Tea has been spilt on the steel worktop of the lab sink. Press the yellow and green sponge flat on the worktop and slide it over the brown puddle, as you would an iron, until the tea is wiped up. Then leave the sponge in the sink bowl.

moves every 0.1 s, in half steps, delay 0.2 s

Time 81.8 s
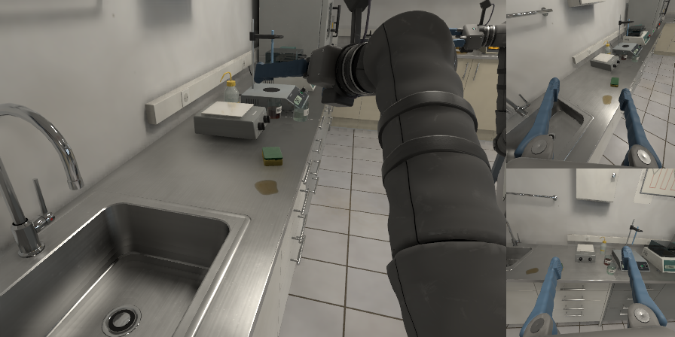C528 R636533538406507535532476592124e709608492 L517536397462529588591529529124e535556267

hold
L499514518498500498500
L499534547491502496500
L500554577486502490500
L502568597484504489500
L504574605482502489500
L502576608480504490500
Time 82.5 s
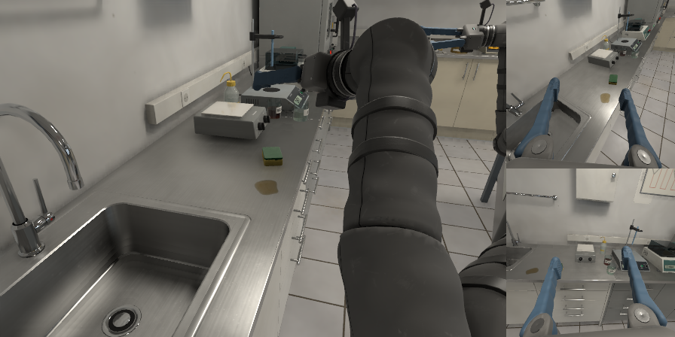C528 R636533538406507535532476592124e709608492 L517542406465535587592528526124e527562277

L502576608480502490500
L502576608482502489500
L502578608481502487500
L500578606481504487500
L500576606482504489500
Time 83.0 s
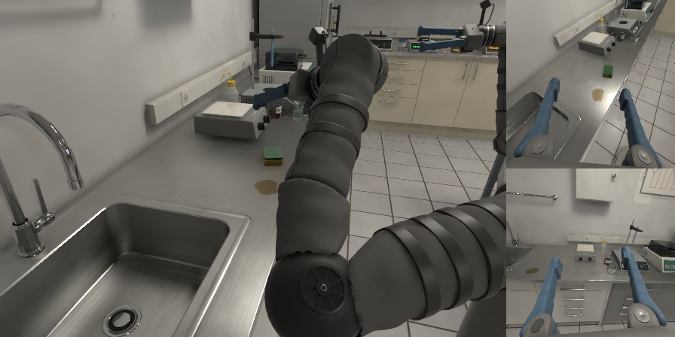C528 R636533538406507535532476592124e709608492 L517559430471550581595523520124e514568306

L500576606482504489500
L502576606482502489500
L500576606482502489500
L500576606482504489500
L500576606481504487500
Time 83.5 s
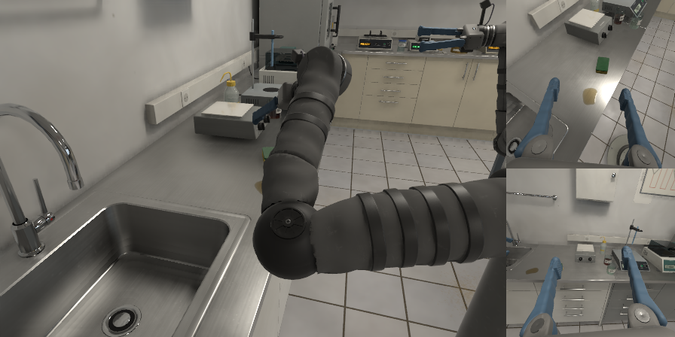C528 R636533538406507535532476592124e709608492 L517576454478564574598517515124e511570331

L500576606481504487500
L500576606482502489500
L500576606484502489500
L500576606484502489500
L500574606484502489500
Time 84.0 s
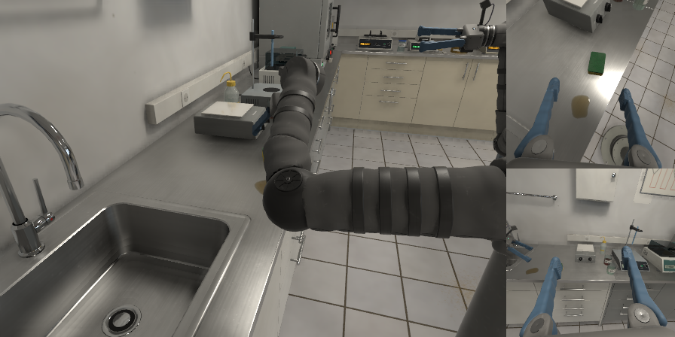C528 R636533538406507535532476592124e709608492 L517593477487576563599510510124e515571356

L500574608482502489500
L500568598484502489500
L499558582486502490500
L498540555
L497520529498500498500
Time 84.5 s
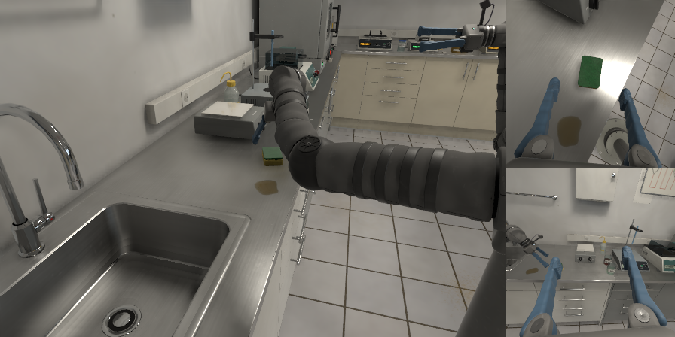C528 R636533538406507535532476592124e709608492 L518609500495585552600502506124e527569382

hold
hold
hold
L498506502500500500478
L497528515
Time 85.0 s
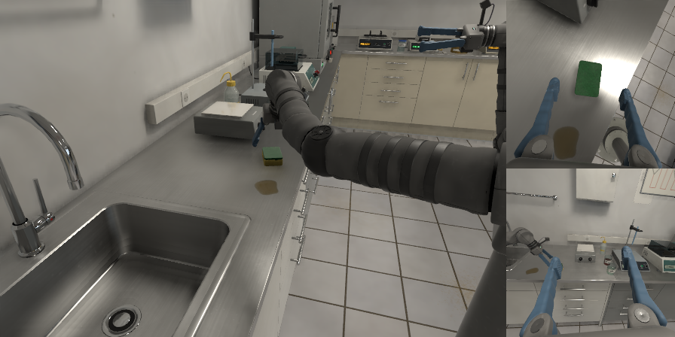C528 R636533538406507535532476592124e709608492 L518613505497587550600500506124e535568392

L495552529502500500500
L495564538
L494560536
L496552531
L497544525
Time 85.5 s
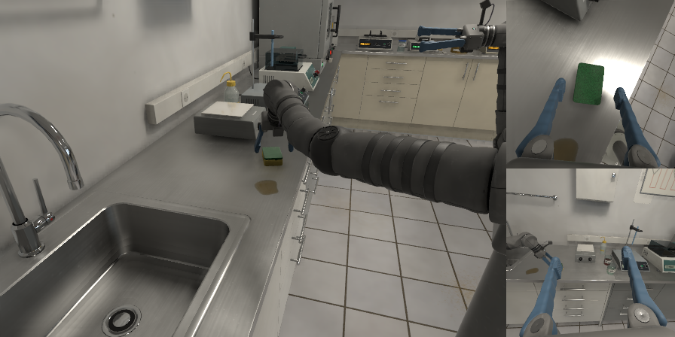C528 R636533538406507535532476592124e709608492 L517621510497587550600500506102e539569396

L499528516
hold
hold
L500500500500498500460
L500500500500498500460
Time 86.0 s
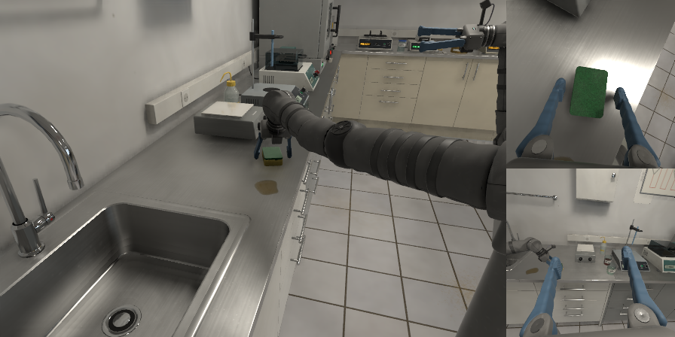C528 R636533538406507535532476592124e709608492 L516628514497586550600500506102e548569403

L500500500500500500460
hold
L500500500500500500460
L500500500500500500480
L500500500
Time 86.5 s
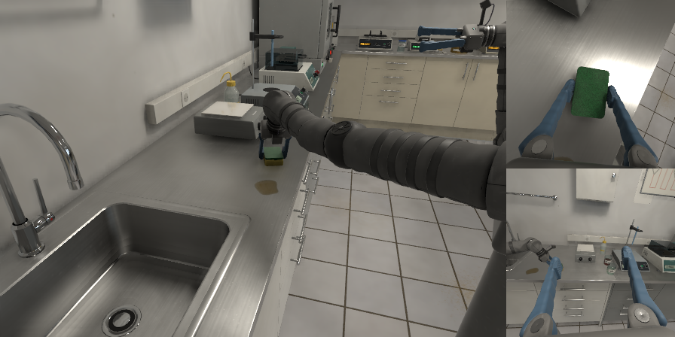C528 R636533538406507535532476592124e709608492 L516628514497586550600500506060e548570403

hold
hold
hold
L499506496
L498510488500498500500
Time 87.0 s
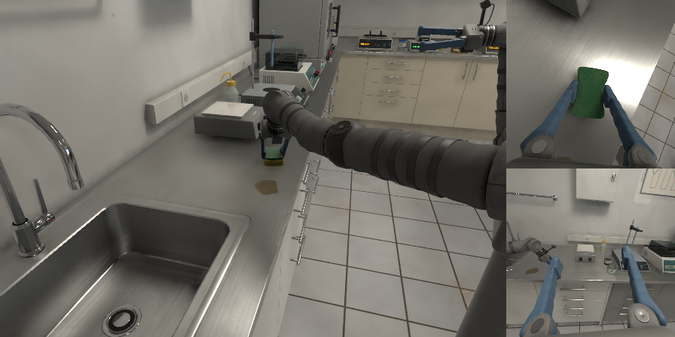C528 R636533538406507535532476592124e709608492 L516628514497586550600500506047e548570403

L494510467500486500500
L487508443500476500500e428552422
L485506421500464500500e417546406
L485504409500458500500e420528401
L486506403500456498500e425506406
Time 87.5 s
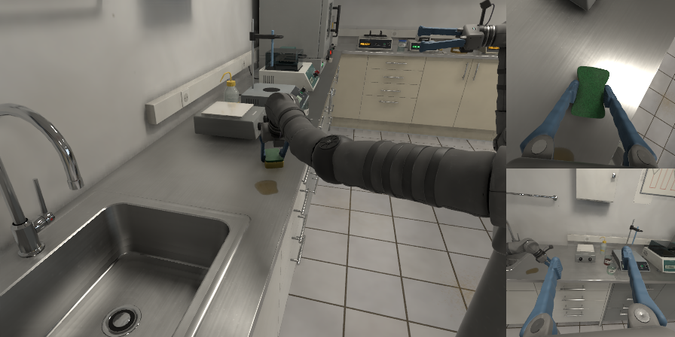C528 R636533538406507534532476592124e709608492 L515629508492586550599500515047e541574396

L485506399500454498500e433486413
L483506397498456498500e440472420
L485506397498460498500e447468424
L485506397498466498500e453464425
L485506397498470498500e460472426
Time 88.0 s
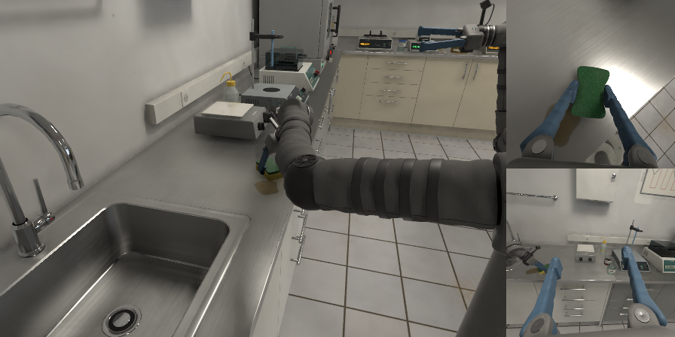C528 R636533538406507534532476592124e709608492 L512629488475585546588500547047e525576376

L483504397498474498500e464478427
L483506397497474496500e468472429
L483504397498474498500e471468430
L485504397498474498500
L485504401498476498500
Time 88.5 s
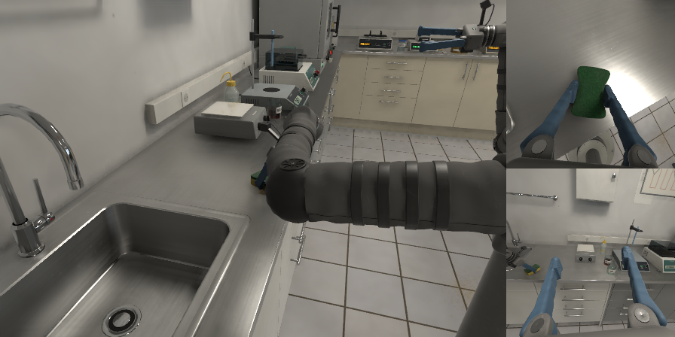C528 R636533538406507534532476592124e709608492 L509629466467585540576500565047e516570359

L487506409498476498500
L489504433498482498500
L495504460
hold
hold
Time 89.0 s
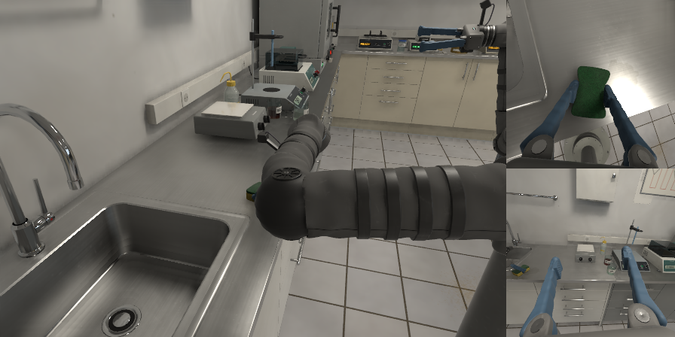C528 R636533538406507534532476592124e709608492 L506629448461586534565499576047e512566345

hold
L483476487498498498500
L463452474498496498500
L433442458498492498500
L415454447498492498500
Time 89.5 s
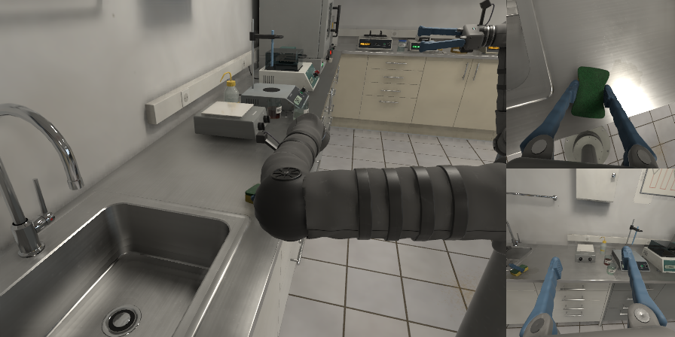C528 R636533538406507535532476592124e709608492 L504627445461586532564500577047e511566344

L400474435498490498500
L396488432500492498500
L395496430500492500500
L393500429500492500500
L393500429500490500500
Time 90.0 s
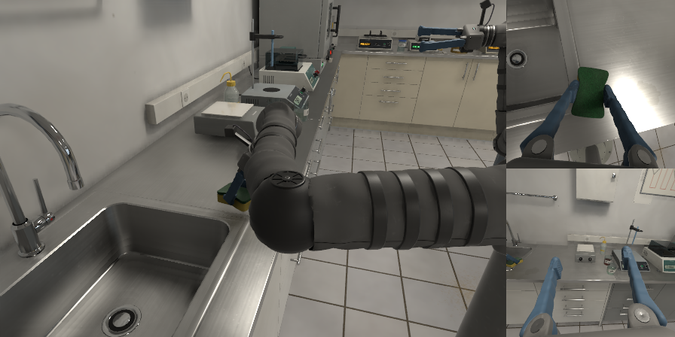C528 R636533538406507534532476592124e709608492 L485620433460587529559500581047e510561332

L393502431500490500500
L395512430500492500500
L396524432498492498500
L402544435498490498500
L412562443498490498500
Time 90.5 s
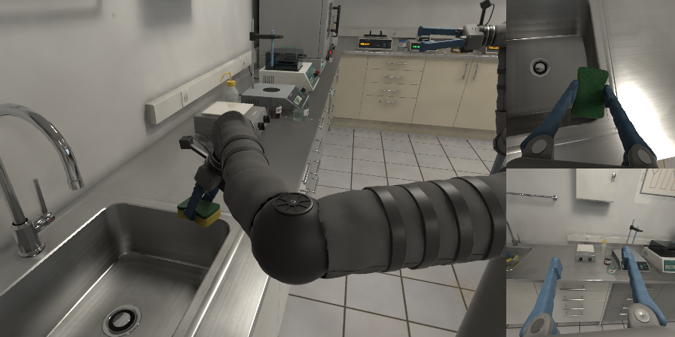C528 R636533538406507534532476592124e709608492 L461621417459587526553500584047e510561321

L432586454500488500500
L449606467500490500500
L467618478500490500500
L477622484498490500500
L486616488
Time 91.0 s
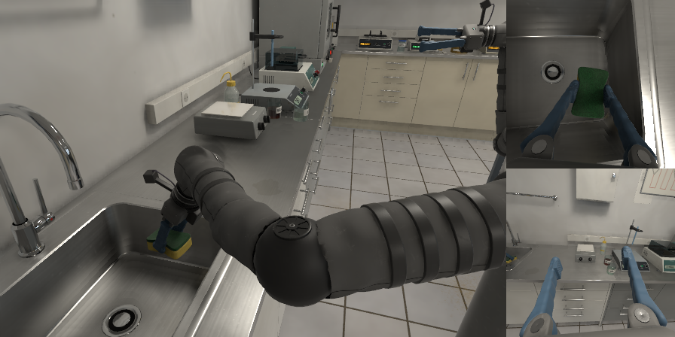C528 R636533538406507535532476592124e709608492 L446635407459588522547500588047e511568319

L491606494500494500500
L495592495
L498580498
L500566500
L500554502
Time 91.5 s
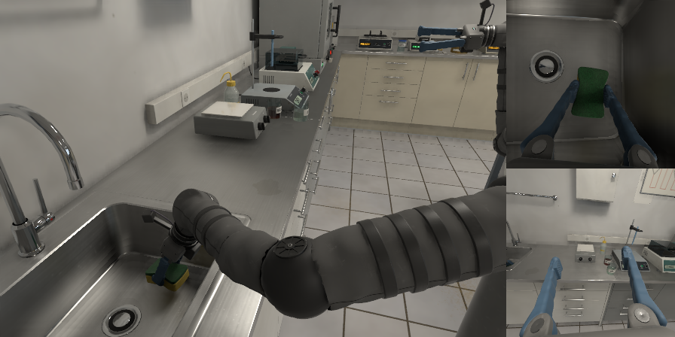C528 R636533538406507535532476592124e709608492 L442661404459589520542500591047e514580325

L500534500
hold
L500504500
hold
hold
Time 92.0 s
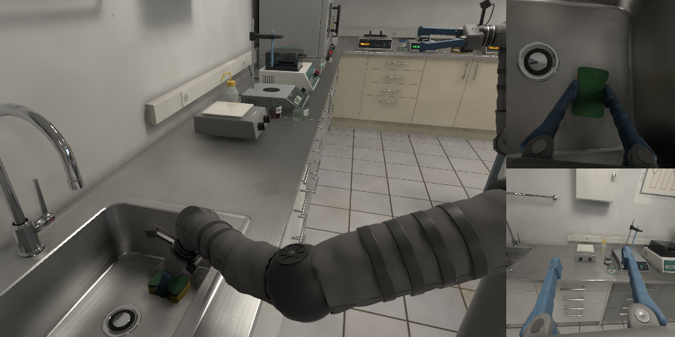C528 R636533538406507535532476592124e709608492 L442670404458589520542500591047e515586328

L500500500500500500540
L500500500500500500540
L500500500500500500540
L500500500500500500540
L500500500500500500540
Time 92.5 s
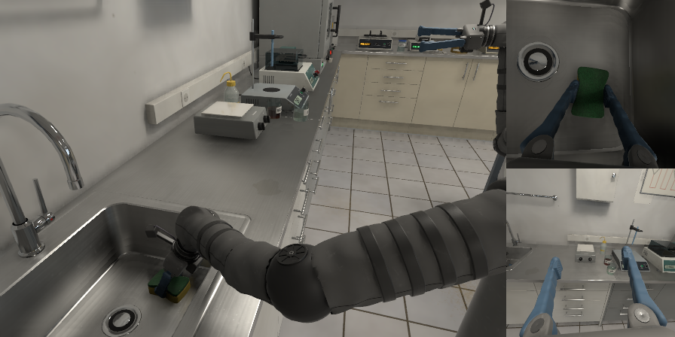C528 R636533538406507535532476592124e709608492 L442670404458589520542500591047e515586327

L500500500500500500540
hold
hold
hold
hold
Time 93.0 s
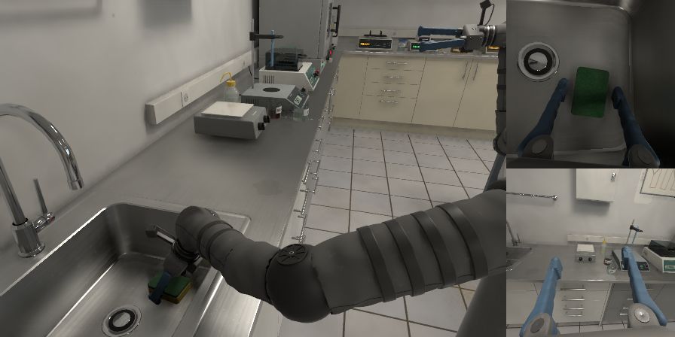C528 R636533538406507535532476592124e709608492 L442670404458589520542500591099e515586327

L500482498
L504452497e488468482
L506418497
L509398496
L509390496
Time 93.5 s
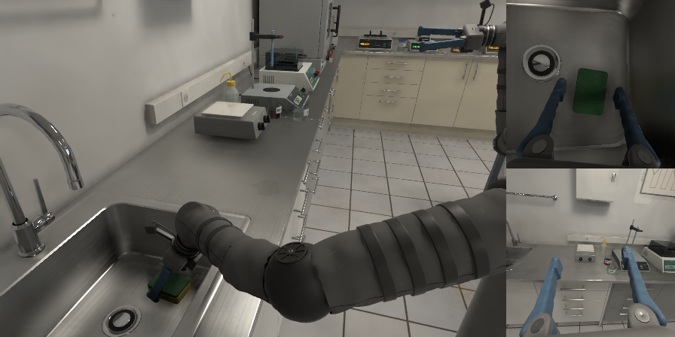C528 R636533538406507535532476592124e709608492 L442665404458589520542500591100e515584326

L511386496
L511384496
L511382494
L509388494
L507400497
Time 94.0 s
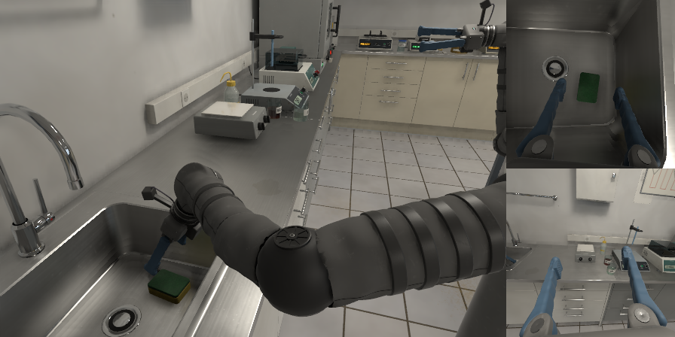C528 R636533538406507534532476592124e709608492 L444641403458588520542500591100e512571319

L506426497
L504458499
hold
hold
hold
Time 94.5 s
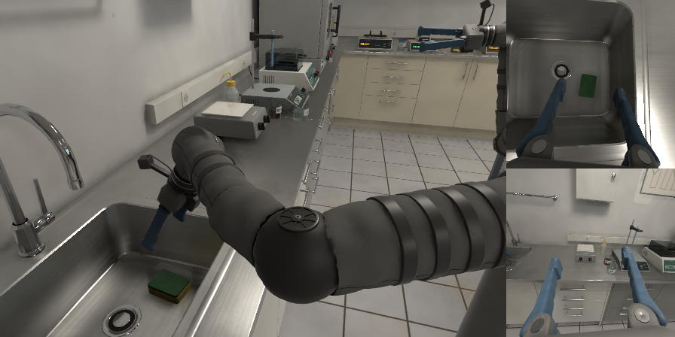C528 R636533538406507535532476592124e709608492 L446624402458589520542500591100e511562315

hold
hold
hold
hold
hold
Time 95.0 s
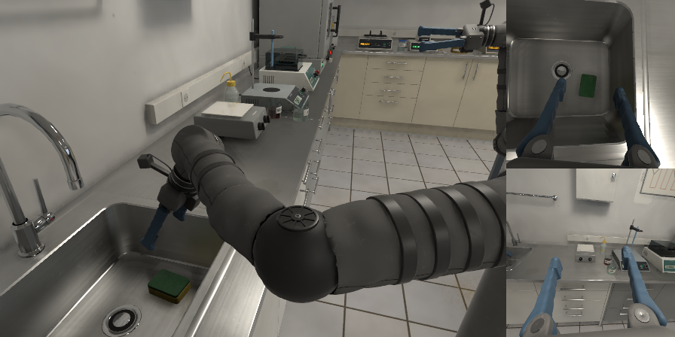C528 R636533538406507535532476592124e709608492 L446624402458589520542500591100e511562315

hold
hold
hold
hold
hold
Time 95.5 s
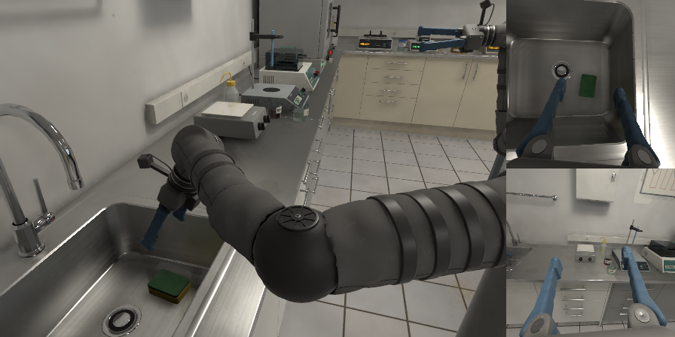C528 R636533538406507535532476592124e709608492 L446624402458589520542500591100e511562315

hold
hold
hold
hold
hold
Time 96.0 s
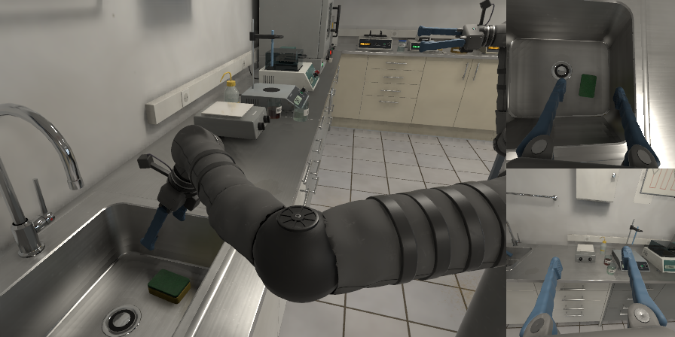C528 R636533538406507535532476592124e709608492 L446624402458589520542500591100e511562315

done
